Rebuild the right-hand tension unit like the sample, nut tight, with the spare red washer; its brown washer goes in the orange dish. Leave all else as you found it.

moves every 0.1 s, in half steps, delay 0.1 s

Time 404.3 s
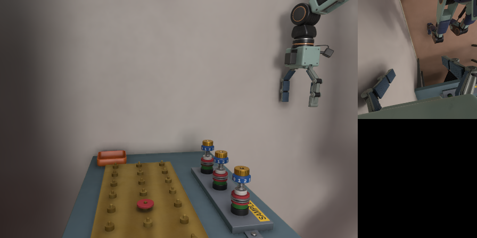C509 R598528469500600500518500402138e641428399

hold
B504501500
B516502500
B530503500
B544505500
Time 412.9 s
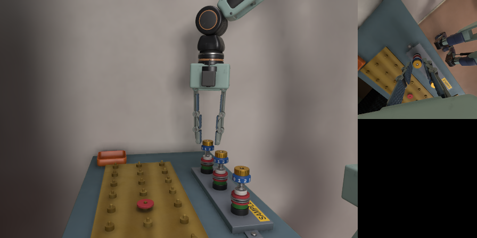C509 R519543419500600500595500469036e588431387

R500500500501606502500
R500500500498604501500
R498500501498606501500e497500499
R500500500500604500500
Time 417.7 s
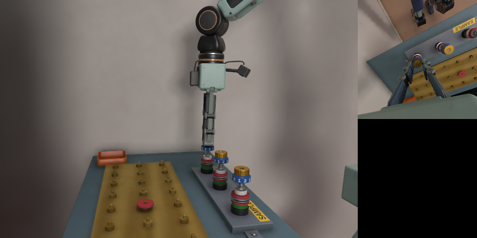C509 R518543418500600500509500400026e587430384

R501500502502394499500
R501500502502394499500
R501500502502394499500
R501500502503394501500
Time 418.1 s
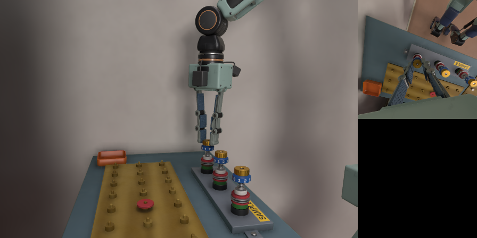C509 R518543418500600499572499431026e587431386

R501500502501394502500
R501500502500394500500
R501500502501394502500e510500515
R501500502501394502500
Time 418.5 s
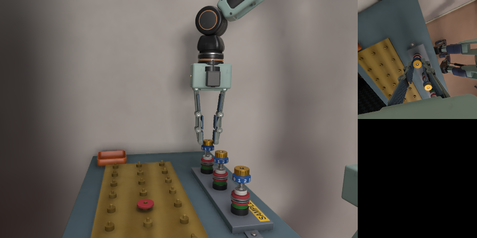C509 R518543418500600499599500515026e588431388

R501500502500400500500
R501500502500420500500
R500500500501446502500
R500500500501474502500
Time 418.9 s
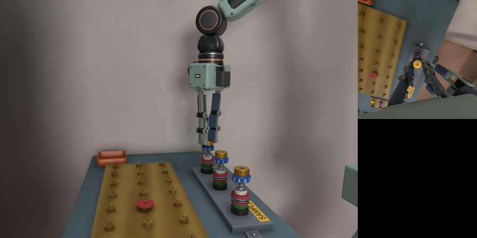C509 R518543419500600500569500573026e590431391

hold
R501500502500500500500
hold
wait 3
R500500500500518500510
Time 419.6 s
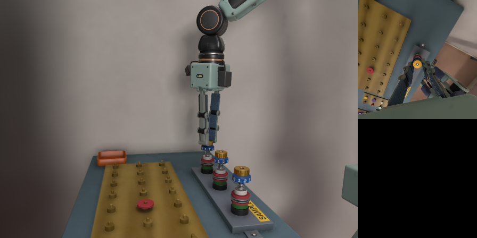C509 R518543419500600500563500577026e590431391

R500500500500540500500
R500500500500568500500
R500500500500592500500
R499500498500602500500
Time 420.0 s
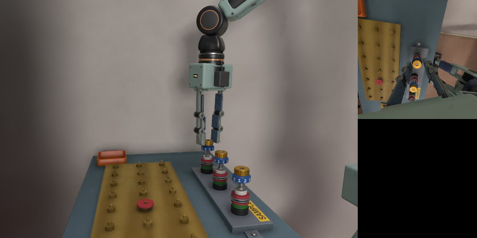C509 R519543419500600500588500547036e590431390

R500500500498606501500
R500500500498606501500
R500500500500606500500
R500500500500604500500
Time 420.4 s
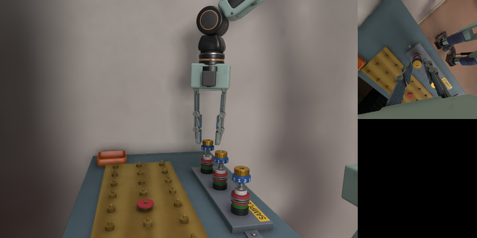C509 R519543419500600500595500469036e589430387

R500500500500604500500
R500498500500604500500
R498498501500606500500
R500500500498608501500
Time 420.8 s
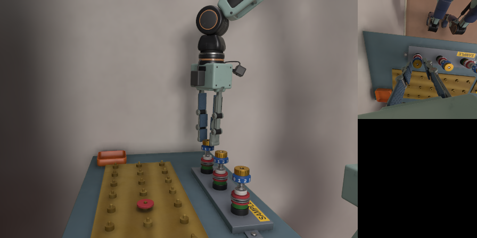C509 R519543419500600500553500415036e587430385

R500502500498606501500
R500500500500606500500
R500500500500606500500e499500498
R500500500500604500500
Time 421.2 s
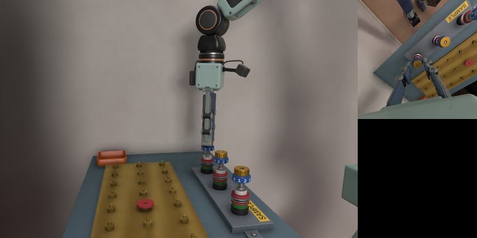C509 R518543419500600500465500406036e586430383

R500500500498606501500
R499500498498606501500
R500500500500606500500
R500500500500606500500
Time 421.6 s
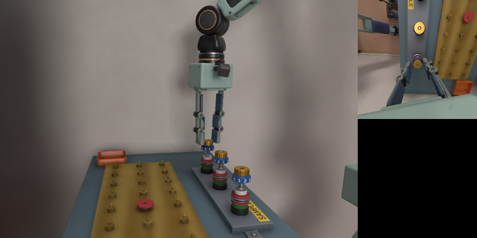C509 R519543419500600500408500461036e586430382

R500500500500606500500
R500500500500606500500
R500500500500606500500
R500500500500606500500
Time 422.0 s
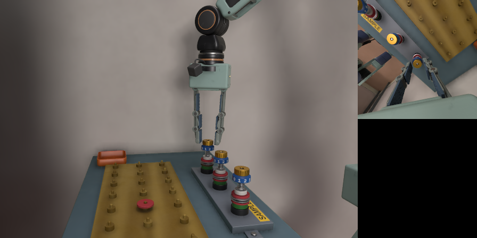C509 R518543419500600500408500540036e584430380

R500500500498606501500
R500500500498604501500
R500500500500604500500
R500500500500606500500
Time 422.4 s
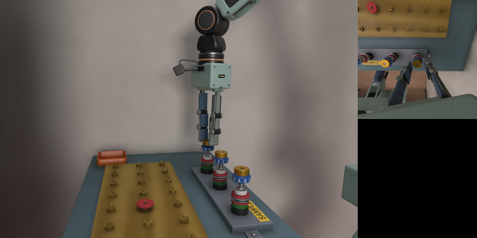C509 R519543419500600499465501594036e583430378

R500500500500602500500e501500497
R500500500500578500500
R500500500500554500485
R500500500500528500500
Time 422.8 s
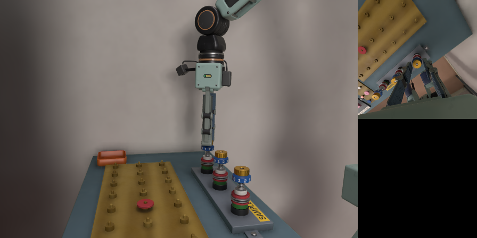C509 R519543419500600500526500596036e583430377

R500500500500512500500
hold
hold
R501500502502484499500
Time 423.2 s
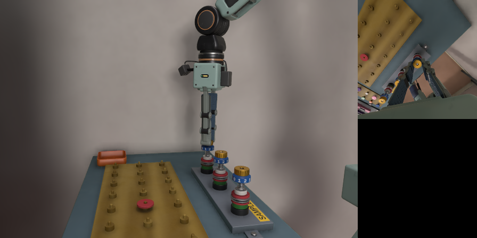C509 R518543418500600499539500592026e582430377

R501500502502462499500
R501500502502430499500
R501500502502406499500
R501500502502398499500
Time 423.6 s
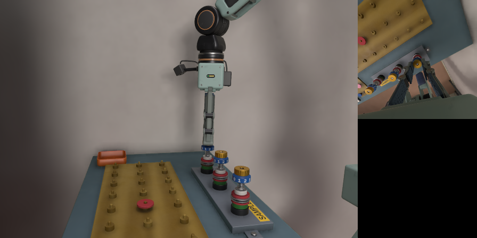C509 R518543418500600500501500600026e583430377

R501500502502394499500
R501500502501394502500
R501500502501392502500
R500500500502394499500
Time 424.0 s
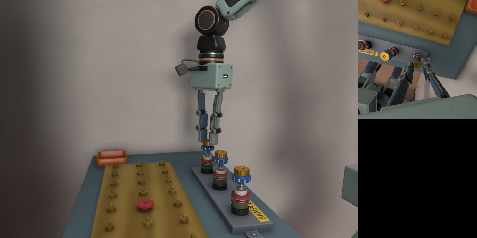C509 R518543418500600500436500577026e584430379

R500500500502392499500
R500500500500392500500
R501500502500394500500
R501500502500394500500
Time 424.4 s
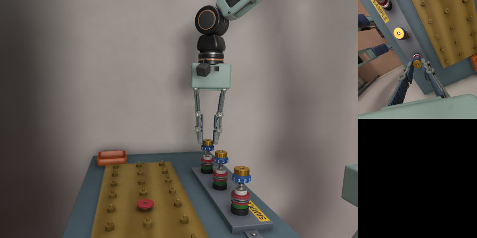C509 R518543419500600500400500496026e585430380

R501500502500394500500
R500500500500394500500
R500500500502396499500
R500500500502394499500e509498514
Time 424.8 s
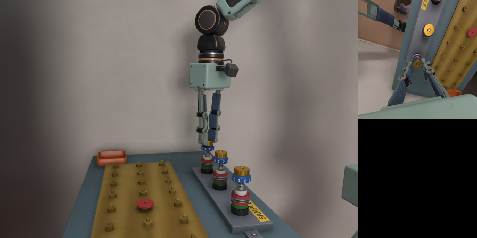C509 R518543419500600500427500432026e585430382

R501498502500394500500
R501498502500394500500
R501498502502394499500
R501498502502394499500
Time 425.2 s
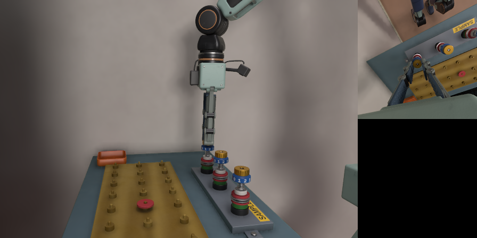C509 R518543419500600500510500400026e587430384

R501498502502394499500
R501498502500394500500
R501498502500394500500
R501498502503392501500
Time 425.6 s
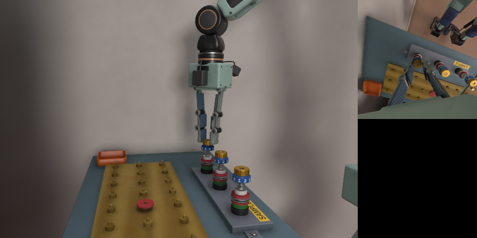C509 R518543418500600499579499439026e588430386

R501498502503394501500
R501498502500394500500
R501498502500394500500
R501498502501394502500
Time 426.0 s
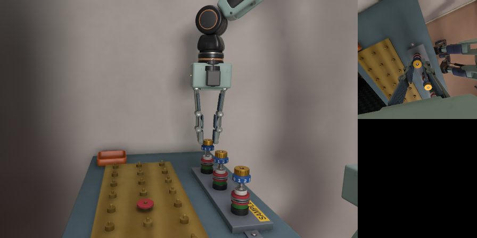C509 R518543418500600499599500515026e589430388

R501498502501398502500
R500500500500422500500
R500500500500448500500
R500500500500474500500
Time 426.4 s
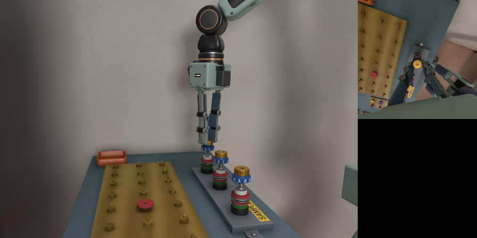C509 R518543419500600500569500573026e590431390

hold
hold
R500500500500518500510
R500500500500540500500
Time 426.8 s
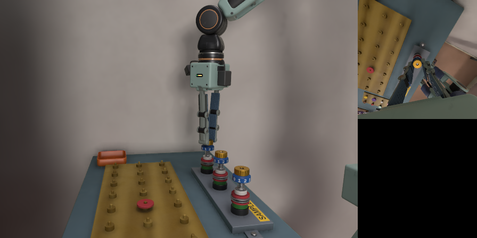C509 R518543419500600500564500577026e590431390

R500500500500570500500
R500500500500594500500
R500500500500604500500e499500494
R500500500500604500500
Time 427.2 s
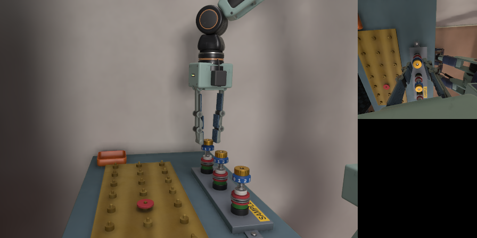C509 R518543419500600500593500538036e589430388

R500500500500604500500
R499500498500606500500
R500500500500606500500
R500498500500606500500
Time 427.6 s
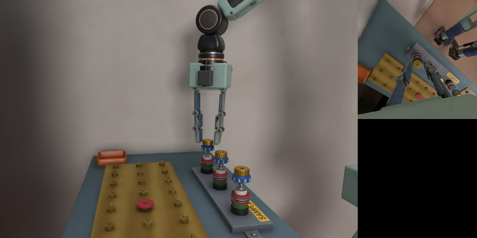C509 R518543419500600500592500460036e588430387

R500498500498608501500
R500500500500608500500
R500500500500606500500
R500500500500604500500
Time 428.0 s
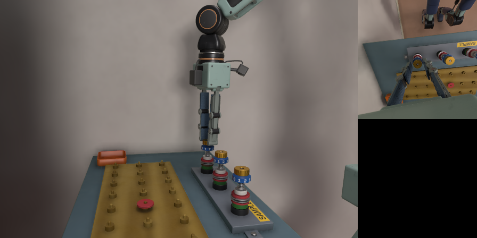C509 R518543419500600500524500403036e587430384

R500500500500606500500
R500500500500604500500
R500500500498608501500
R500500500498608501500
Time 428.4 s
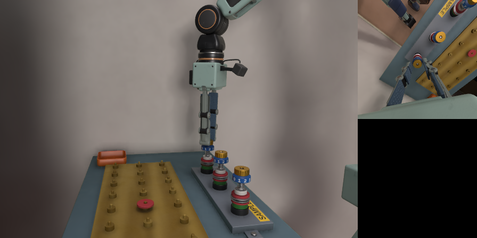C509 R518543419500600500447500415036e586430382

R500500500500606500500
R500500500500606500500e499500498
R500500500500606500500
R501500502500606500500
